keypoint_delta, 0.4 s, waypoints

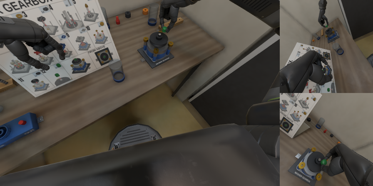R 116 293 441, 0 100 0, -58 1 82, 8, tips 15 30 125, 16 60 125, 7 44 67, -10 41 59, -22 40 54. L -251 253 213, 0 100 1, -67 1 -74, 21, tips 15 -21 125, 15 -72 126, 6 -43 74, -10 -40 66, -21 -39 60. Base. Head -12 59. Camera 450, 2 91 41, 100 -3 0

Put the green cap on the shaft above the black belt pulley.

R485507502495500506504500494t500506499i500495499m500500501r500500500l501500500 L500500500501501499501501499t500500500i500500500m500500500l500500501 B500500500 E500499
